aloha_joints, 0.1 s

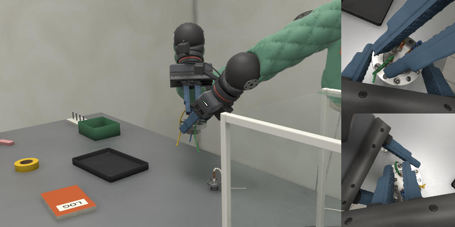R joints 61 24 -41 92 -120 87 -2, 934 -53 177, 39 44 -81, 76 -65 1, 14. L joints 115 19 -133 83 -11 29 -67, 925 -62 133, 14 -69 -71, -98 -21 0, 70. Torso joints 623. Camera 1668 722 439, -63 -74 -25, -75 66 -4
[2.006, 0.327, -2.325, 1.453, -0.200, 0.510, -1.162, 0.63, 1.071, 0.414, -0.716, 1.608, -2.092, 1.514, -0.043, 0.13, 0.623]

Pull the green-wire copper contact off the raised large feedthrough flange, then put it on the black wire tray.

[2.006, 0.328, -2.324, 1.453, -0.199, 0.510, -1.163, 0.54, 1.064, 0.414, -0.720, 1.606, -2.097, 1.504, -0.045, 0.13, 0.624]
